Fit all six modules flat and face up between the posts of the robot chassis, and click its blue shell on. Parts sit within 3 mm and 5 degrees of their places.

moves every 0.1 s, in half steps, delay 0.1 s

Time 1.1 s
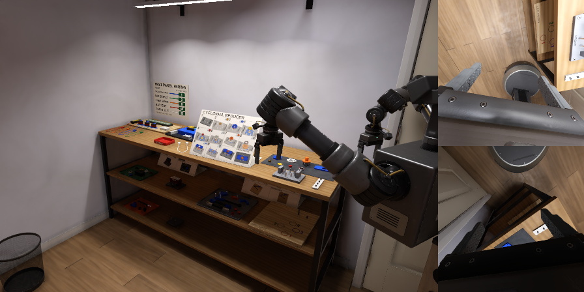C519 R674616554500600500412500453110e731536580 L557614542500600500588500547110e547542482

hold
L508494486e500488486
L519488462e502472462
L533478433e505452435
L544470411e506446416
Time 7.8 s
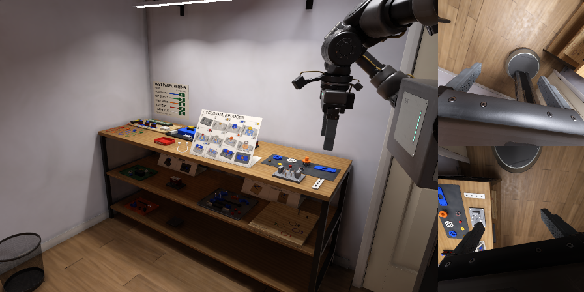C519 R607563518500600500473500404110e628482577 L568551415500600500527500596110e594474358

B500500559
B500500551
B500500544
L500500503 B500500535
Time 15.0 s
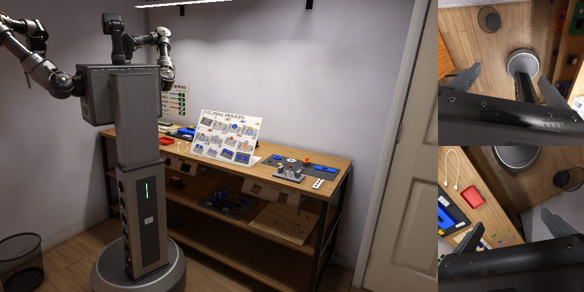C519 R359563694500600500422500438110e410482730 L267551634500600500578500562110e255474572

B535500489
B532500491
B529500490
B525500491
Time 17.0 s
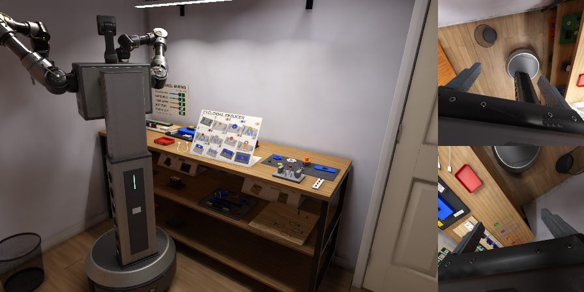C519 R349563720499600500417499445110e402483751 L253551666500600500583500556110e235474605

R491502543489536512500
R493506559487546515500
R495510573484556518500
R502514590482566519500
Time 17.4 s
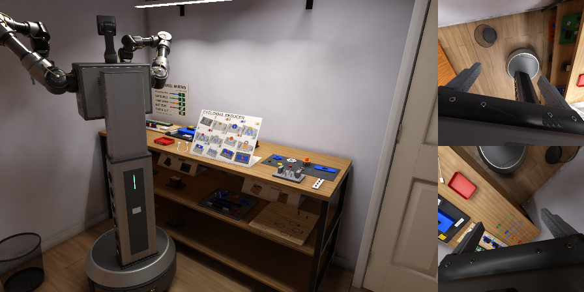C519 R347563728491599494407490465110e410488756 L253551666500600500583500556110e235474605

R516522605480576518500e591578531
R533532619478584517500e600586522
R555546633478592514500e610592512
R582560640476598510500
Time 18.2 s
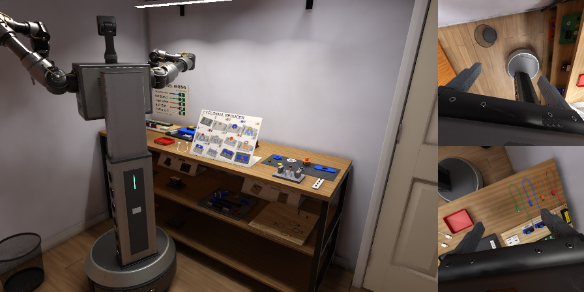C519 R369581774465593494438482576110e451520760 L253551666500600500583500556110e235474605

R720614574477608488500
R734612544479604485500
R742608515480600480500
R737596487483592478500
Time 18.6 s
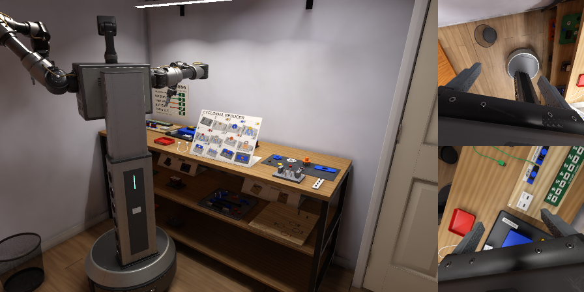C519 R410603791470595503505499600110e474535747 L253551666500600500583500556110e235474605

R726584465485586477500
R709568448486578478500
R689554438488568479500
R661540436490556480500 L498500499
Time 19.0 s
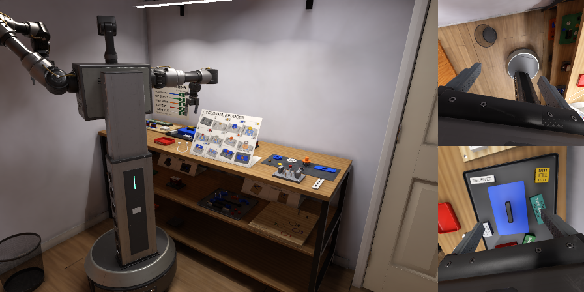C519 R454620786486599504560505580110e489541730 L253551666500600500583500556110e235474605

R626528440492544484500
R592520453492532487500
R560512467494520491500
R529504484499510494500
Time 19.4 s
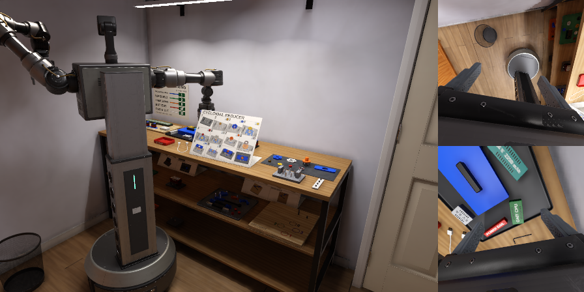C519 R481626775497600501582502557110e496542718 L253551666500600500583500556110e235474605

hold
R501500498 L500500500
hold
hold
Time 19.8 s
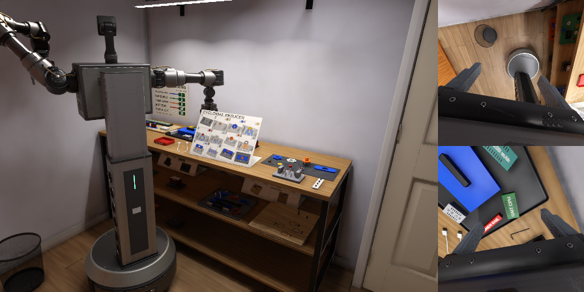C519 R485627773500600500585500553110e497541716 L253551666500600500583500556110e235474605

R503516492500502500460
R505534486500502500460e504492498
R504550488500502500460
R502554494500500500460
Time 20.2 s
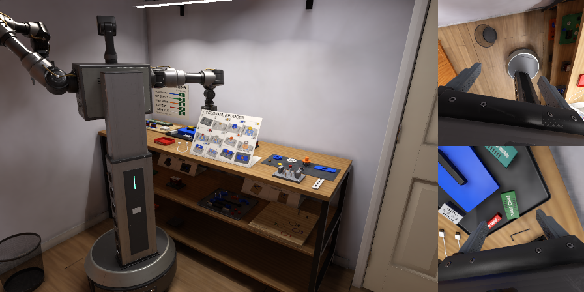C519 R486631771500600500585500552086e497541716 L253551666500600500583500556110e235474605

R500550500
R499540502
R500524500
hold
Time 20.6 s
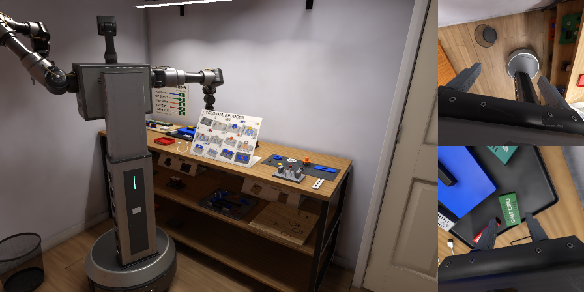C519 R486641771500600500585500552053e496541719 L253551666500600500583500556110e235474605

hold
hold
hold
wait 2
R497500500
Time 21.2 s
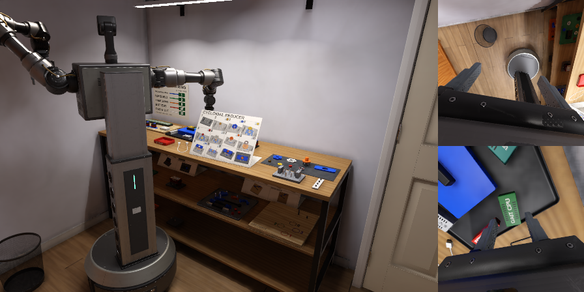C519 R486641771500600500585500552053e496541719 L253551666500600500583500556110e235474605

hold
hold
hold
R500522500
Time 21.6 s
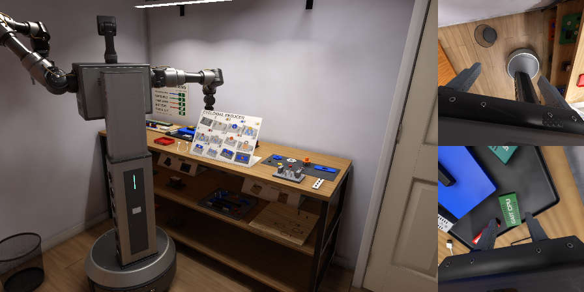C519 R486641771500600500585500552053e496541719 L253551666500600500583500556110e235474605

R500546500
R500556500
R502548501
R500530500
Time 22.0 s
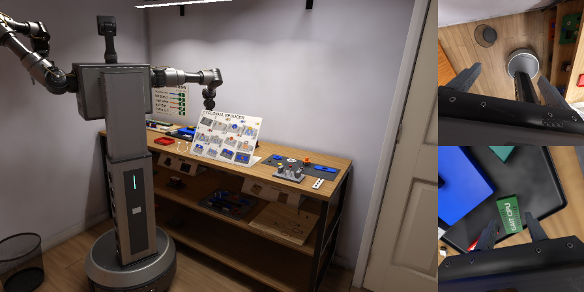C519 R486649771500600500585500552053e494542722 L253551666500600500583500556110e235474605

R501514498
R498504499
hold
hold
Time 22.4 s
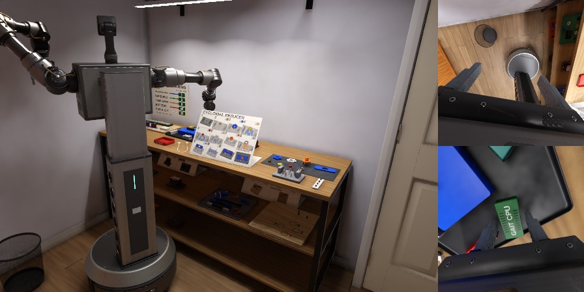C519 R486652771500600500585500552053e493542724 L253551666500600500583500556110e235474605

R500500500500500500473
hold
hold
hold
hold
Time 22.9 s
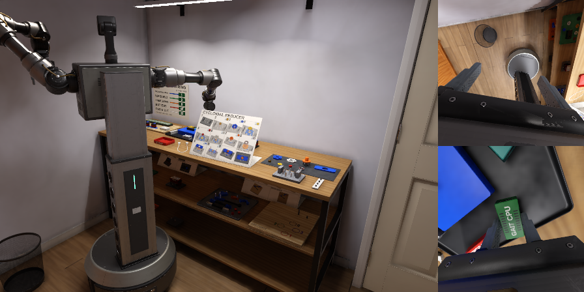C519 R486653771500600500585500552038e493542725 L253551666500600500583500556110e235474605

hold
R500472500
R501444498500502500500
R509428491500510500500e523494457
R516432482500522500500e525498454
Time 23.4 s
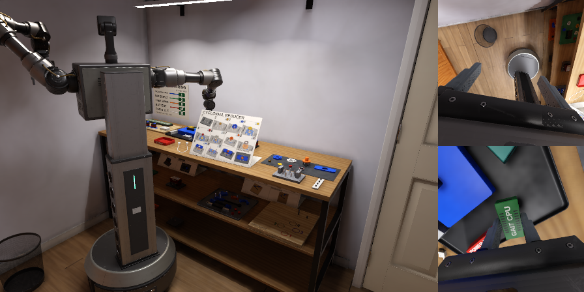C519 R486648771500600501586500552037e494541722 L253551666500600500583500556110e235474605

R532448466500542500500e527500445
R545466454497558500500e523498443
R555482443497570500500e523500437
R557490440500576500500e523504433
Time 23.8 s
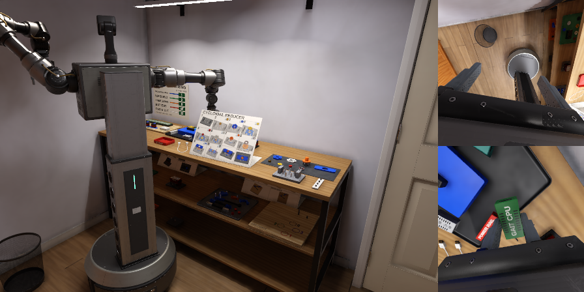C519 R491637765500600500596500529037e499541711 L253551666500600500583500556110e235473605

R559496439500576500500e520492438
R559496439500576500500e518486444
R557498440500576500500e513492443
R556498442500576500500e512502442
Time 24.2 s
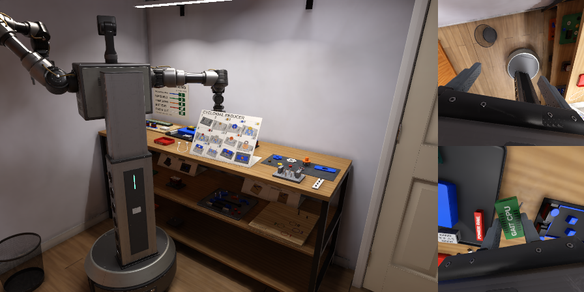C519 R503636753500600500598500478037e503540699 L253551666500600500583500556110e235474605

R559500439500578500500e512508442
R560500440500578500500
R559502439500576500500e506492453
R559500439498576499500
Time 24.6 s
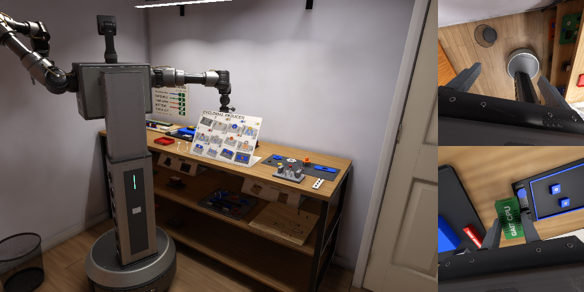C519 R514636742500600500573500432037e506541688 L253551666500600500583500556110e235473605

R559498439498576499500
R557498440500576500500
R557500440500576500500
R560500440500576500500e502504467
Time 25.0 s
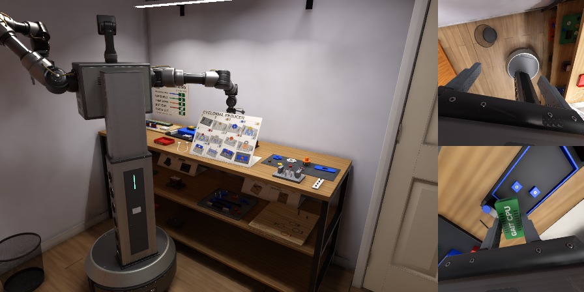C519 R526636730500600500530500404037e506540679 L253551666500600500583500556110e235473606

R559502441500576500500e501502474
R557502440498574499500
R551504446498568499500
R545508454501560498500
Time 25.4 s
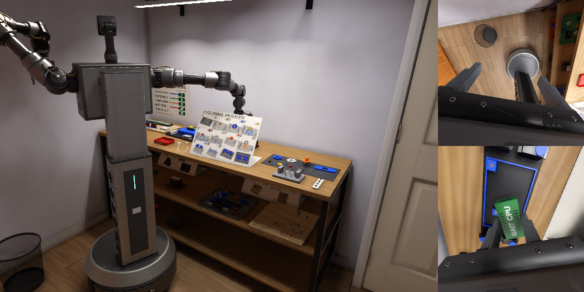C519 R538636719500600500478500402037e506541674 L253551666500600500583500556110e235474605

R536512464501546498500
R524514473500532500500
R512510487498518499500
hold
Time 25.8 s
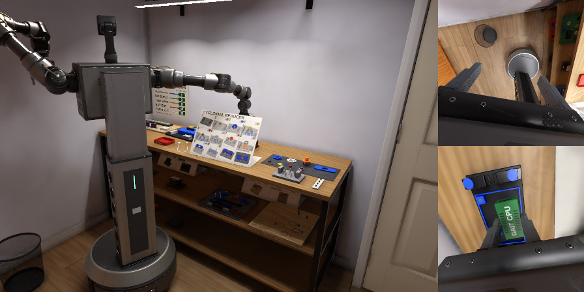C519 R545638711500600500447500415037e506545671 L253551666500600500583500556110e235474605

R500500500
hold
hold
R497514500502500501500
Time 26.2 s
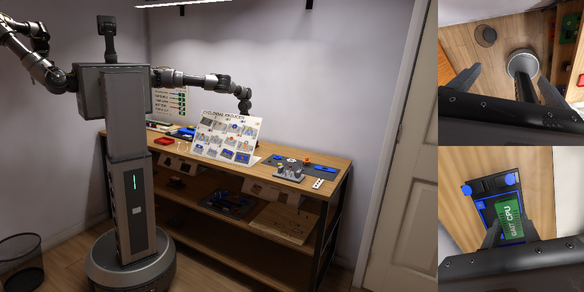C519 R546639710501600500444500417037e506545671 L253551666500600500583500556110e235474605

R494530498
R496534499
R498528499
hold
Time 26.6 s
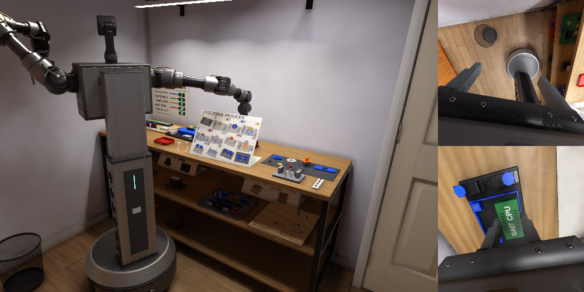C519 R545644710500600500444500417037e506548671 L253551666500600500583500556110e235474605

R498506499
hold
hold
hold
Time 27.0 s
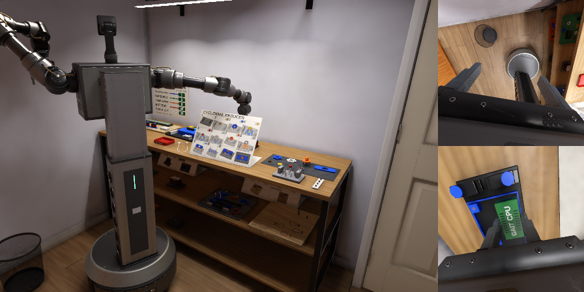C519 R545645710500600500444500417037e506549672 L253551666500600500583500556110e235474605

R500500500
R500504500
R501506498
R500510500
R500510500
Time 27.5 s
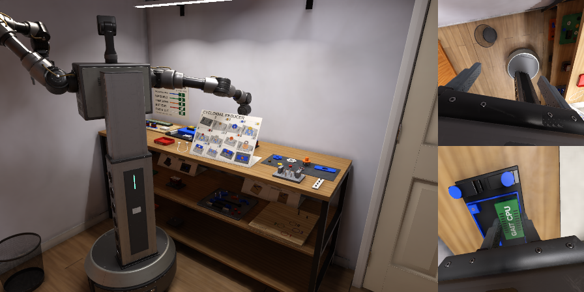C519 R545646710500600500444500417037e506550672 L253551666500600500583500556110e235474605

R500512500
R500510500
R500512500
R500512500
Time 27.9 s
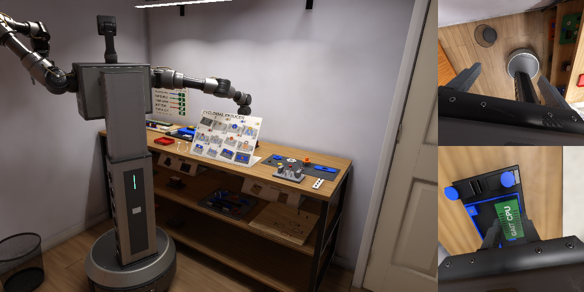C519 R545649710500600500444500417037e505551673 L253551666500600500583500556110e235474605

R500512500
R500510500
R500508500
R500504500500502500514
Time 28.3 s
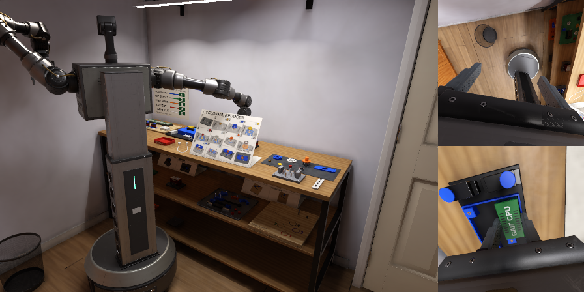C519 R545651710500600500444500417037e505553674 L253551666500600500583500556110e235474605

R500502500500500500506
hold
R500500500500500500500
hold
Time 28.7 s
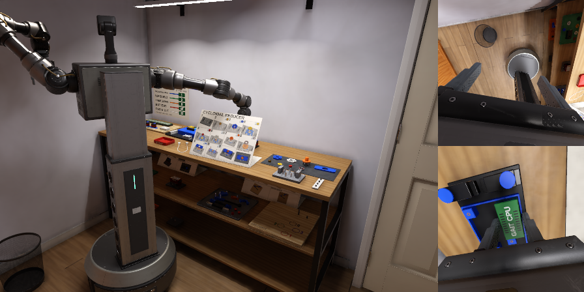C519 R545652710500600500444500417043e505553674 L253551666500600500583500556110e235474605

hold
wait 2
R500476500
R493452503500498500500
R472440515500492500500
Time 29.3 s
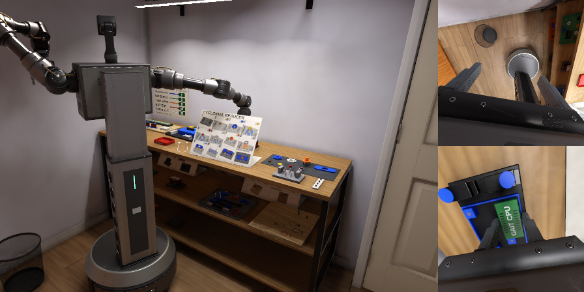C519 R545650710500600500444500417043e505552673 L253551666500600500583500556110e235474605

R447446529500482500481
R415462550500472500500
R392478565500464500500e504470508
R379492573500460503500e503470527
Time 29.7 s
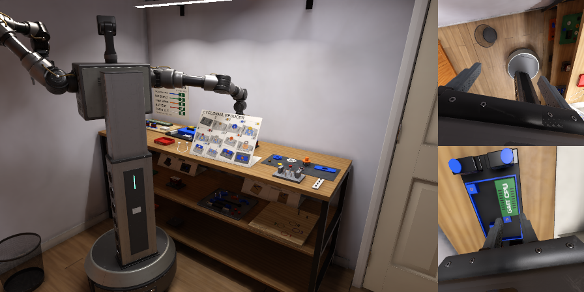C519 R536640715501600500453500412025e506545669 L253551666500600500583500556110e235474605

R376498574500460503500e504482542
R375500573499460502500e500498549
R375500573500460500500
R376500574502460501500
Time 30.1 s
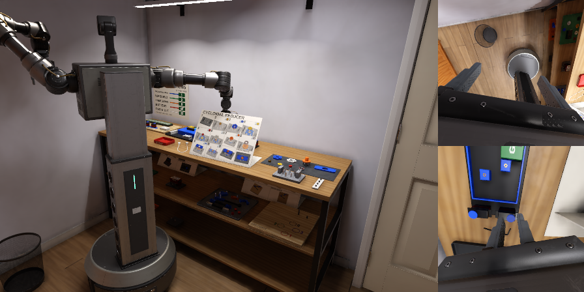C519 R512639729500600500478500402024e506541676 L253551666500600500583500556110e235474605

R376500574500460503500
R377500572499460502500e488510597
R375500573500458500500
R377500572500460500500
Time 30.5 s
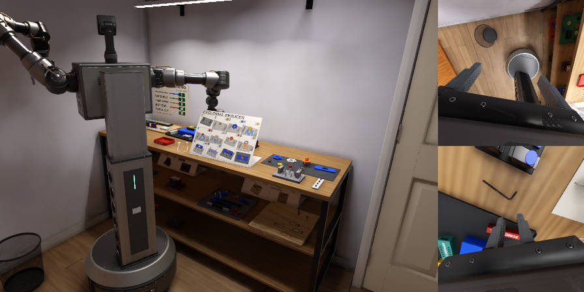C519 R487639743500600500505500400024e505542693 L253551666500600500583500556110e235474605

R377498572500460500500
R377500572499460502500
R376500574499458502500
R376500574500460500500
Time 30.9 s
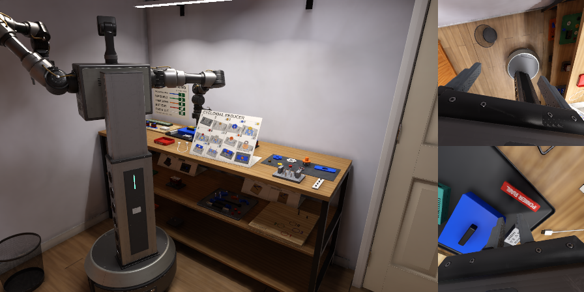C519 R463639757500600500533500405024e497542716 L253551666500600500583500556110e236474605

R376498574502460501500
R375498573502460501500e412496614
R381500570500460500500e405492606
R390502564500464500500e405490592
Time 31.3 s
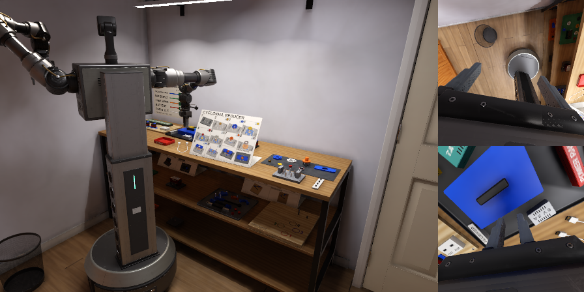C519 R439639772500600500557500418024e482543739 L253551666500600500583500556110e235474605

R406504556500470500500
R429508541502478501500
R452512530502484501500
R475510514
